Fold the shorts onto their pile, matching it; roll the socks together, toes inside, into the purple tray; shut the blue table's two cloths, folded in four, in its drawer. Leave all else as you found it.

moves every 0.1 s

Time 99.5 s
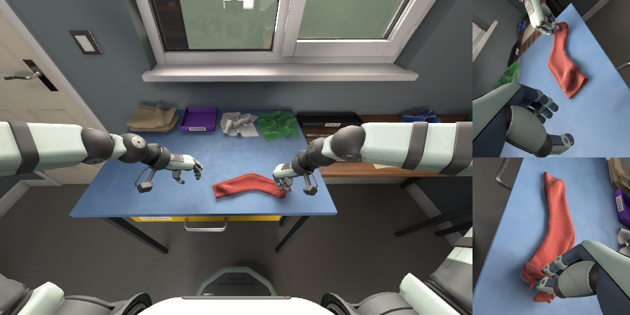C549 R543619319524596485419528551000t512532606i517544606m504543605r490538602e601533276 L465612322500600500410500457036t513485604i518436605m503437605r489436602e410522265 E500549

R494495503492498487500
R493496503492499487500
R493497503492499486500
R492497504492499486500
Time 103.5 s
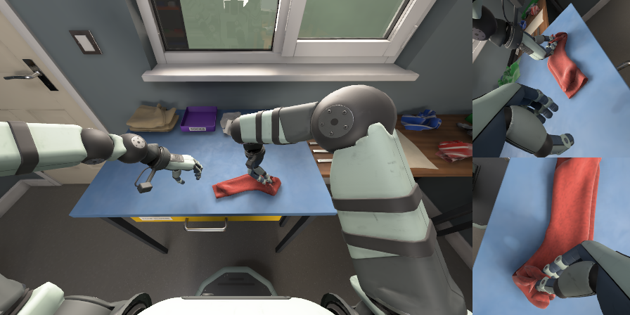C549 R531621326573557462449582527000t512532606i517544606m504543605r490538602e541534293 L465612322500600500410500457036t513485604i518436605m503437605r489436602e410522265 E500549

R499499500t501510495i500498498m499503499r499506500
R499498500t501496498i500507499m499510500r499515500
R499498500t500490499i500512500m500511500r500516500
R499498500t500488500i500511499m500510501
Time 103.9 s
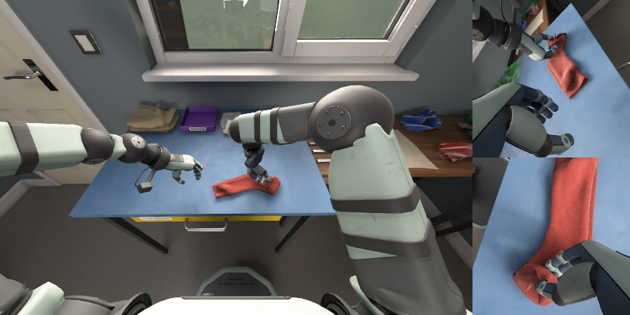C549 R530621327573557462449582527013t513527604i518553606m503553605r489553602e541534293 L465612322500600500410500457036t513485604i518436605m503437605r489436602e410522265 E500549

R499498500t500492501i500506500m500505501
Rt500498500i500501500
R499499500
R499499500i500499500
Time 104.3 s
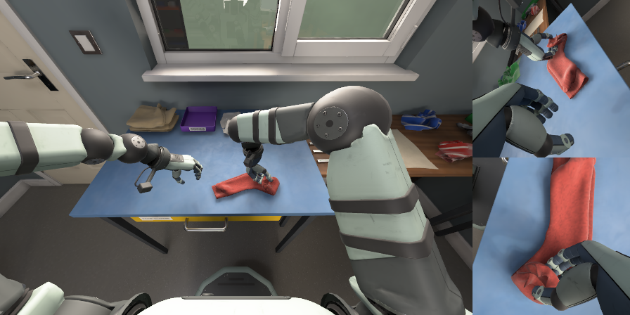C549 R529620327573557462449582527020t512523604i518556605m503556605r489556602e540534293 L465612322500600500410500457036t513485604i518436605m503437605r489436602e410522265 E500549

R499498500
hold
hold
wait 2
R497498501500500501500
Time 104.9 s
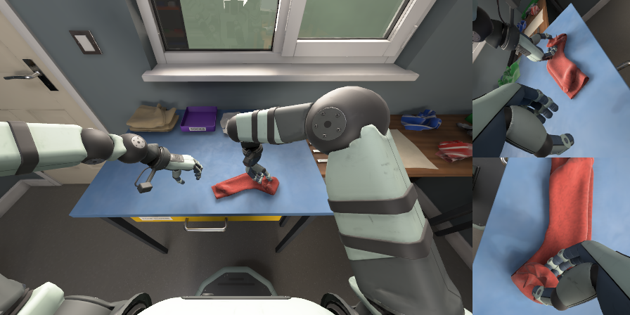C549 R529620327572557462449582527020t512523604i518556605m503556605r489556602e539534293 L465612322500600500410500457036t513485604i518436605m503437605r489436602e410522265 E500549

R493496503500500502500
R490493505501500503500
R490491505502500504500
R494490503504500507500
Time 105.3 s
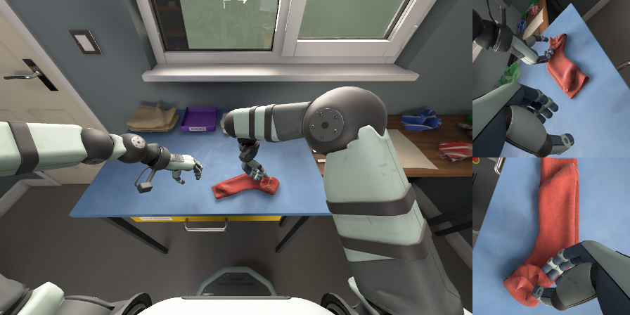C549 R524617330570562463445579528020t512523604i518556605m503556605r489556602e538534292 L465612322500600500410500457036t513485604i518436605m503437605r489436602e410522265 E500549

R500490500506500510500
R504490497507500513500
R505490497507500514500e545490498
R506490497507500514500
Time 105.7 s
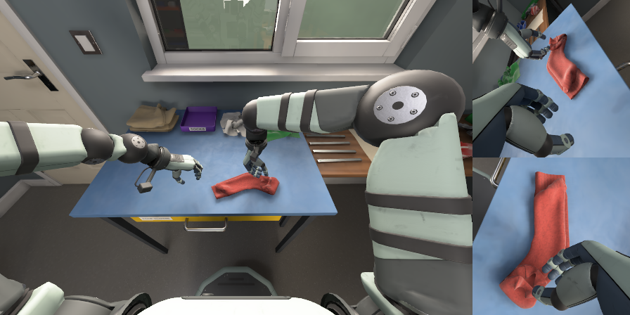C549 R525614329557576470432564535020t512523604i518556605m503556605r489556602e553529291 L465612322500600500410500457036t513485604i518436605m503437605r489436602e410522265 E500549

R508490497507500514500
R508491496506500512500
R508494496505500509500
hold
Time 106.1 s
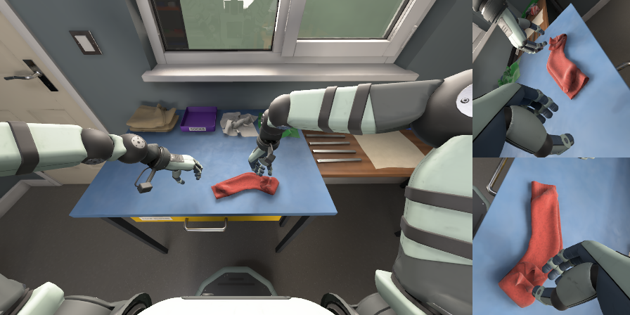C549 R527611329544586477423550540020t512523604i518556605m503556605r489556602e569526288 L465612322500600500410500457036t513485604i518436605m503437605r489436602e410522265 E500549

R502499499
R500499499
hold
R501499498500500501500t500498500i500502500m500502500r500502500
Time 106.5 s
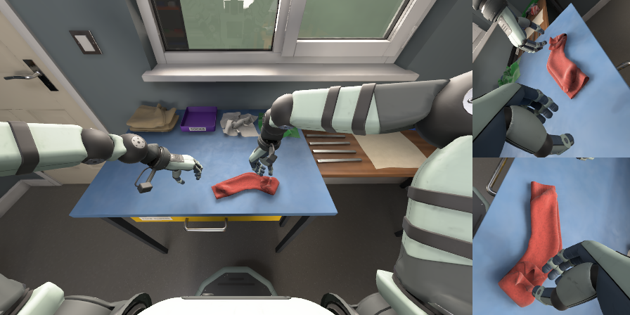C549 R527611329544586477423550540020t512523604i518556605m503556605r489556602e570526288 L465612322500600500410500457036t513485604i518436605m503437605r489436602e410522265 E500549

R504500497501500503500t500495500i500505500m500505500r500506500
R507500496503500506500t500495500
R510499494505500509500
R512499493506500512500
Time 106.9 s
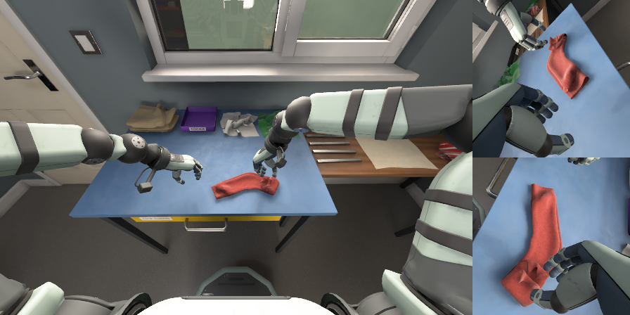C549 R530611327536591481419540542030t512518604i518561605m503561605r489562602e578527286 L465612322500600500410500457036t513485604i518436605m503437605r489436602e410522265 E500549

R512500492507500513500
R512502493507500513500
R511502493507499513500
R509502494507499514500
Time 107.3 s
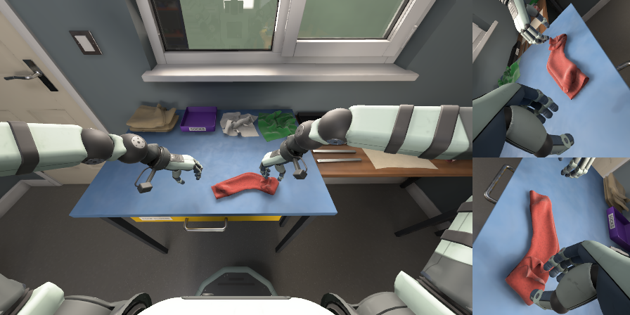C549 R534612325517598491413520544030t512518604i518561605m503561605r489562602e595531280 L465612322500600500410500457036t513485604i518436605m503437605r489436602e410522265 E500549

R508502495507500514500
R507503495507500513500
R506505496507500513500
R504507496507500513500
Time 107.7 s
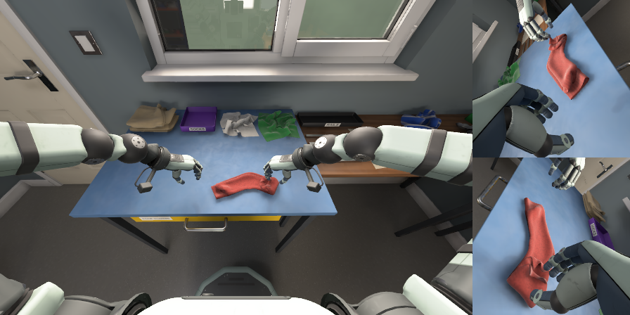C549 R536614324498600501411498545030t512518604i518561605m503561605r489562602e609540273 L465612322500600500410500457036t513485604i518436605m503437605r489436602e410522265 E500549

R504510497507500513500
R503513497506500513500
R502516498505500511500e518530492
R501516498504500508500
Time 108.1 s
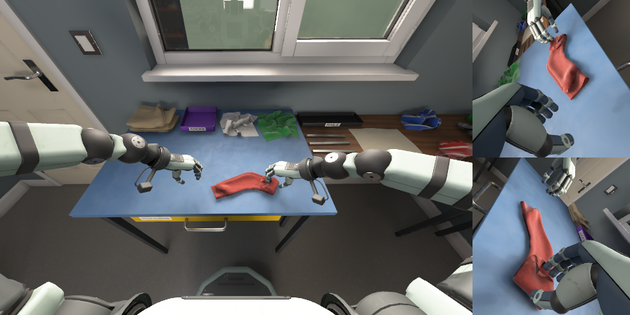C549 R536619324481598509413479544030t512518604i518561605m503561605r489562602e618551268 L465612322500600500410500457036t513485604i518436605m503437605r489436602e409522265 E500549

R501514498503500504500
R500511498501500502500
hold
R499502500
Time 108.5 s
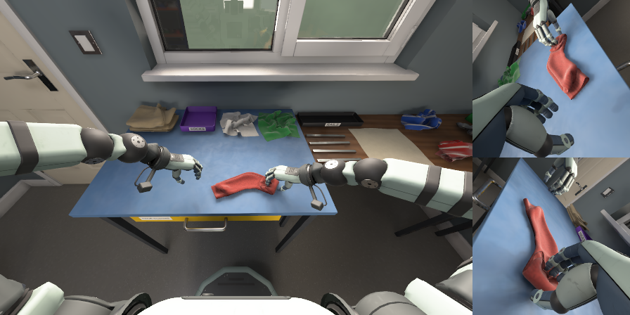C549 R536623324478597511414476544030t512518604i518561605m503561605r489562602e620556268 L465612322500600500410500457036t513485604i518436605m503437605r489436602e409522265 E500549

hold
R500500499
hold
R500501499501499500500
R500503499
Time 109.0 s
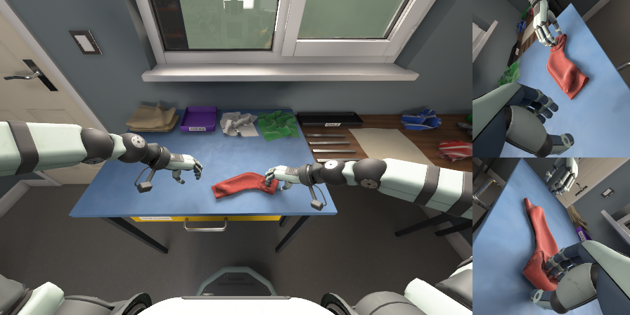C549 R536623324478597511413476543030t512518604i518561605m503561605r489562602e620556268 L465612322500600500410500457036t513485604i518436605m503437605r489436602e410522265 E500549

Rm500501500
R500502499
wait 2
R498502500501500503500t500503500i500496500m500496500r500496500
R498502500503500506500t500504500i500495500m500495500r500495500
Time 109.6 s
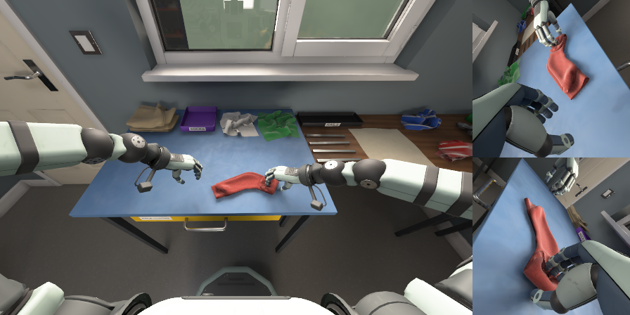C549 R536623324477597512413474543029t512519604i518560605m503561605r489561602e620557268 L465612322500600500410500457036t513485604i518436605m503437605r489436602e410522265 E500549

R498503500504500508500i500495500m500495500r500495500
R498503500504500508500t500503501i500494500m500495500r500495500
R498503500504500508500t500502501i500494500m500495500r500495500
R498504500504501508500t500502501i500494500m500495500r500494500
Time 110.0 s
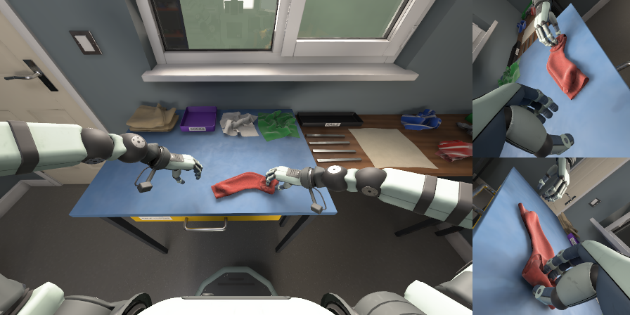C549 R535623325466593517417462541016t513525604i518553606m503554605r489554602e622562266 L465612322500600500410500457036t513485604i518436605m503437605r489436602e409522265 E500549

R498504500504501508500t500503500i500494500m500495500r500494500
R497504500503500508500t500503500i500494500m500494500r500494500
R497504500503500508500t500503500i500493499m500494499r500494500
R497504500504500508500i500493499m500494499r500494500
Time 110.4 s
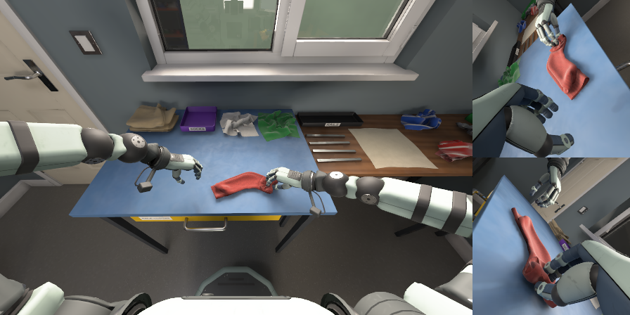C549 R534624325456587522422451539006t513529604i518547606m503549606r489547603e624566265 L465612322500600500410500457036t513485604i518436605m503437605r489436602e409522265 E500549

R498504500504500508500t500499500i500493498m500494499r500494500
R498505500504500508500t500498500i500492498m500494499r500494500
Ri499497499m501493499r500495499
R499505500m501493499
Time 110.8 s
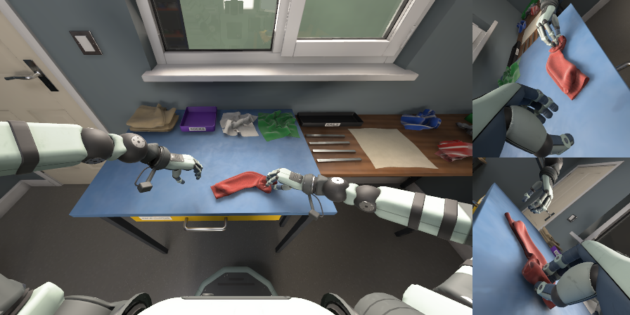C549 R533623326448581526428441536004t513529604i519545606m503546606r489541603e624570264 L465612322500600500410500457036t513485604i518436605m503437605r489436602e409522265 E500549

Rt499501500i499495498m501497498
Rt500507498i499492497m500496497
Rt500513496i499489496m500495496
Rt500513496i499489496m500494497
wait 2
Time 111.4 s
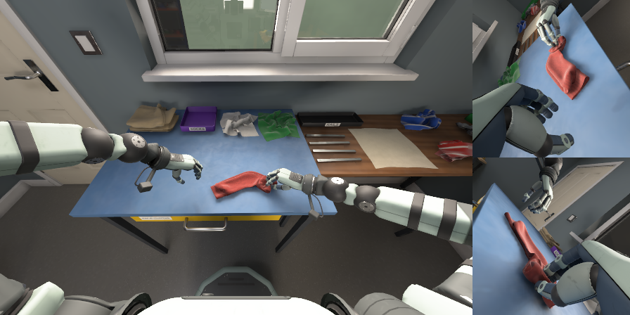C549 R533624326447581527428441536003t513530604i517545606m503546606r489539602e624570264 L465612323500600500410500457036t513485604i518436605m503437605r489436602e409522265 E500549

R501501500499500499500
R504498501498499497500
R509497502497498496500i499488496m501493497
R514497501497498495500t501513496
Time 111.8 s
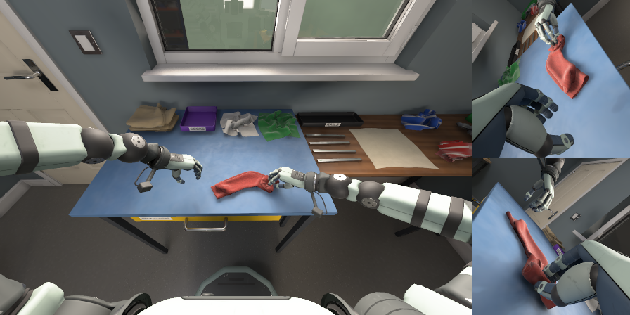C549 R536623326450584523425445536003t513529604i517544606m503545606r489539602e625568263 L465612322500600500410500457036t513485604i518436605m503437605r489436602e410522265 E500549

R518497500498498495500
R520497500498498494500t501515495
R520498500497497494500i500489496m501494498
R518499501497497494500
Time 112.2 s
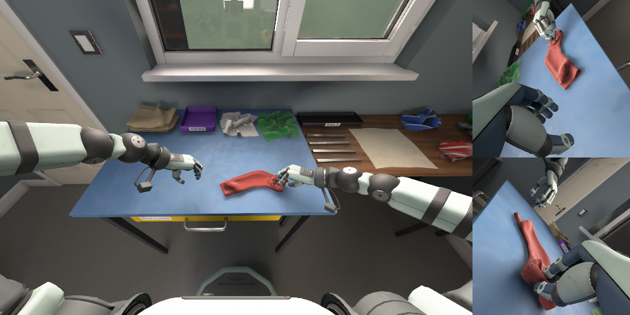C549 R544622327457588518419453535003t513528604i517543606m504544606r489538602e626567259 L465612322500600500410500457036t513485604i518436605m503437605r489436602e409522265 E500549

R512499500497497494500
R507498500497498493500
R502497500496499490500t501516495
R499496501495499487500
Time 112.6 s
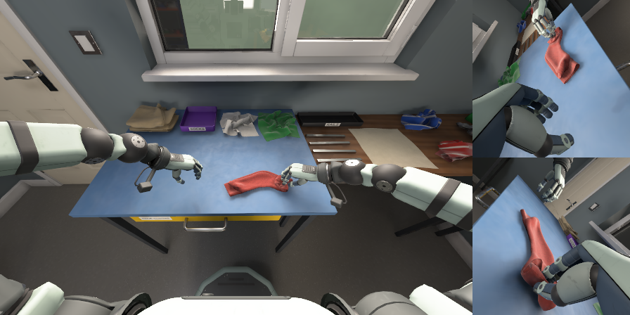C549 R547622327467594513413465535003t513528605i517543606m504543606r489538602e625564260 L465612322500600500410500457036t513485604i518436605m503437605r489436602e409522265 E500549

R497496501495500486500
R497496501495500485500i500489496m500494498
R497496500494500485500t501517494m500494497e485478518
R497495500494500486500
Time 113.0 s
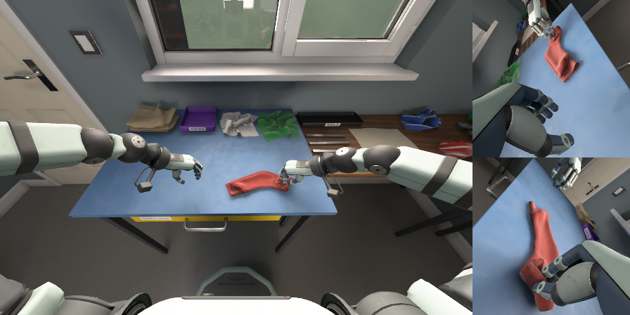C549 R547621327488599505408487537002t514527605i519542605m504542606r489538602e620554266 L465612322500600500410500457036t513485604i518436605m503437605r489436602e410522265 E500549

R496496500494500486500t500518494m500494497
R496496501495500486500
R496496501495500485500
R496496500494500485500t500519494i497490496
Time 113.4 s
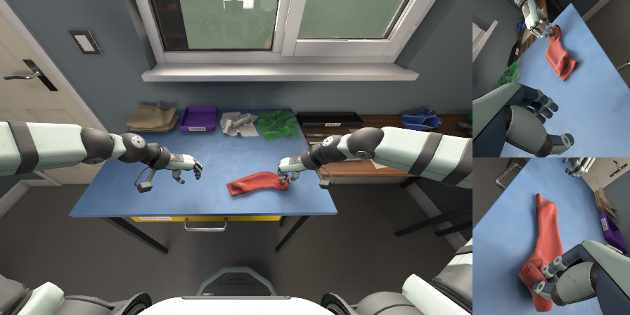C549 R546619327508600497408509538002t514527605i519541605m503541605r489538602e611544273 L465612322500600500410500457036t513485604i518436605m503437605r489436602e410522265 E500549

R496497500494500486500
R496498501494500486500
R496498501495500486500i498489496
R495498501495500486500
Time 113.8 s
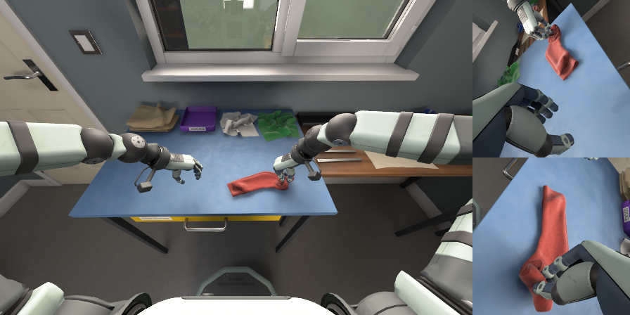C549 R545619328528595489412530536002t514527605i518541605m503541605r489538602e599536280 L465612322500600500410500457036t513485604i518436605m503437605r489436602e410522265 E500549

R495499501494500486500
R494499501494500485500
R494499501494500485500
R495499502495500486500m501495498
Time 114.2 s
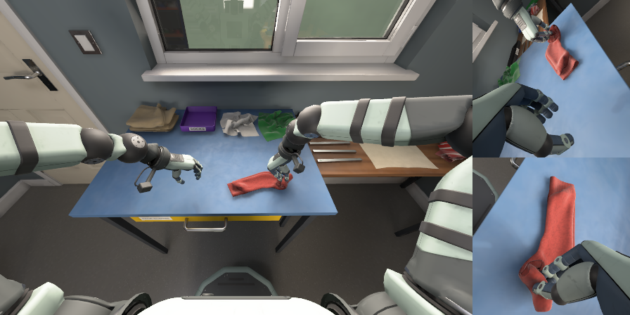C549 R543618328547586481420551533002t514527605i519541605m503541605r489538602e583530286 L465612322500600500410500457036t513485604i518436605m503437605r489436602e410522265 E500549

R495500502495500486500
R495500501494499486500
R495501501494500486500
R495502502495500486500
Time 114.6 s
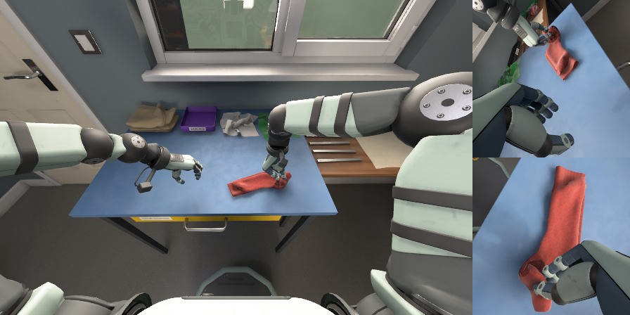C549 R542618329563573474433568528002t514527605i519541605m504541605r489538602e566529291 L465612322500600500410500457036t513485604i518436605m503437605r489436602e410522265 E500549

R495502502495500486500
R494503501494500486500
R494505501494500485500
R494506502495500486500
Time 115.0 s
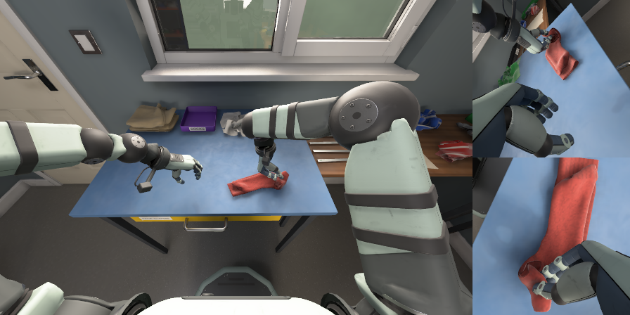C549 R539620330577556469449583521001t514527605i519541605m504541605r489538602e548533294 L465612322500600500410500457036t513485604i518436605m503437605r489436602e410522265 E500549

R495505501496499489500
R497503500497500492500
hold
hold
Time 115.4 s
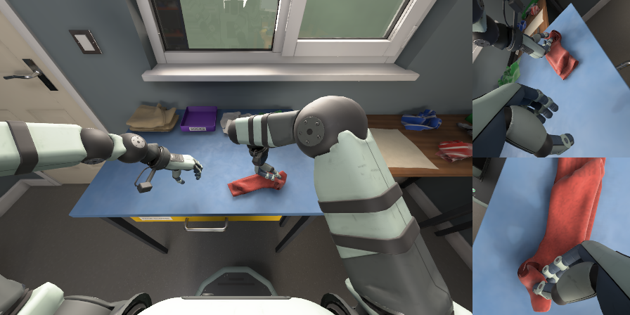C549 R538621330582547467457588518001t514527605i519541605m504541605r489538602e537538295 L465612322500600500410500457036t513485604i518436605m503437605r489436602e410522264 E500549

R501500499
hold
hold
hold
R501499499502499505500t501518494i498492496m500497498r500501501
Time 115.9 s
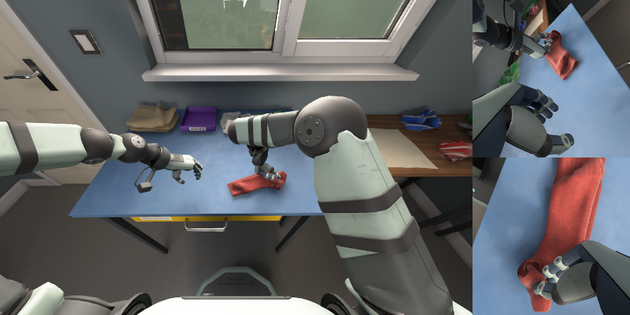C549 R538621330582547467457588518001t514527605i519541605m504541605r489538602e536538295 L465612322500600500410500457036t513485604i518436605m503437605r489436602e410522265 E500549

R500497499504498510500t500510497i499499499m500503499r500507501e529491503
R500496499505498514500t499502499i500508500m500510500r499514502
R500497499505499514500t499499499i500510500m500510500r500510500
R499497499505499514500t499497500i500510500m500509500r501507499
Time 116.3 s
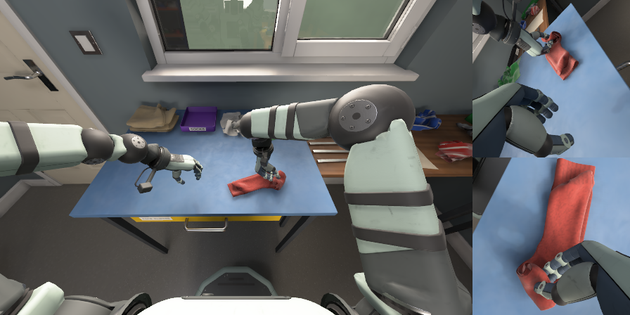C549 R537621330573562472442578522008t513528605i518548605m504549605r489549603e550534295 L465612322500600500410500457036t513485604i518436605m503437605r489436602e410522265 E500549

R499497499505499514500t500497500m500504500r501504499
R499497498505498514500t500499500i500502500
R499497498505499513500
R500498499503499508500
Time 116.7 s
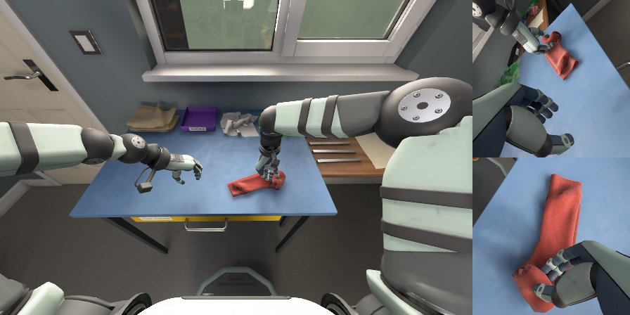C549 R536620330560577478428564526015t513526605i518553605m504553605r490553602e565531293 L465612322500600500410500457036t513485604i518436605m503437605r489436602e410522265 E500549

hold
hold
hold
R499499499501501504500t500496500i500503500m500503500r500503500
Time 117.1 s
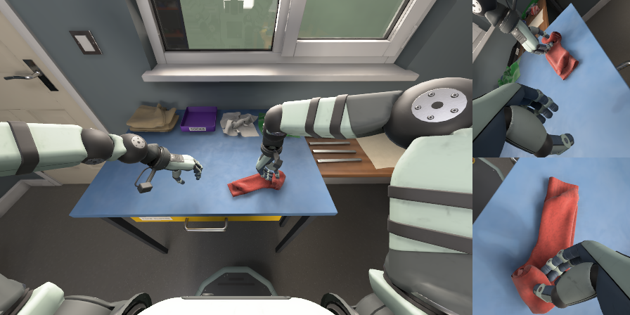C549 R536620331558579479426562526015t513526605i518553605m504553605r490553602e566531293 L465612322500600500410500457036t513485604i518436605m503437605r489436602e410522265 E500549

R498499500503501507500t500493500i500507500m500507500r500507500
R498499500504500509500t500490500i500510500m500510500r500509500
R497499500503500509500t500490500i500510500m500510500r500509500
R496499500503500510500i500506500m500506500r500507500
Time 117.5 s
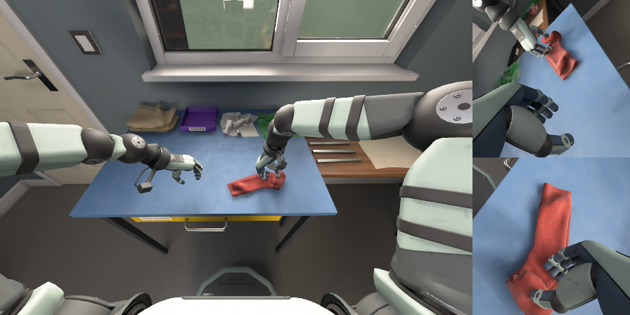C549 R534620331549585483420552529034t512516605i518563605m504563605r490562602e573532292 L465612322500600500410500457036t513485604i518436605m503437605r489436602e410522265 E500549

R496499500503500510500
R497499500504500509500t500499500
R497500500504500509500
R496500500503500509500
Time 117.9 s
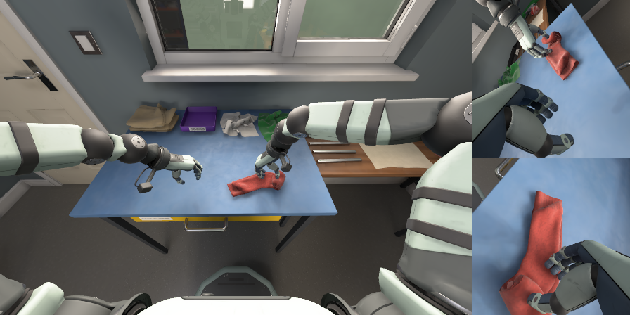C549 R532620332537592487413539531040t512513605i518565605m503565605r490566602e581534290 L465612322500600500410500457036t513485604i518436605m503437605r489436602e410522265 E500549

R497499500503500509500
R497499501503500509500
R497499500503501509500
R498500500502501506500
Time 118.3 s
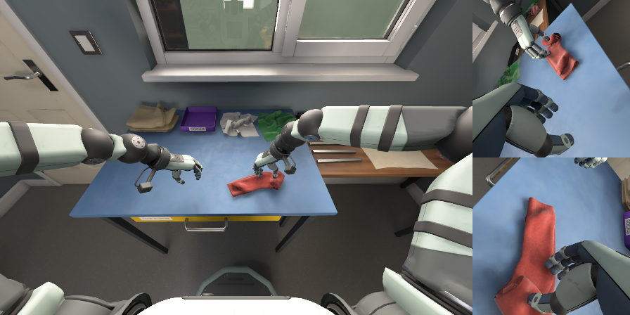C549 R530620332525596491409526533040t512513605i518565605m503565605r490566602e588537289 L465612322500600500410500457036t513485604i518436605m503437605r489436602e410522265 E500549

hold
hold
hold
hold
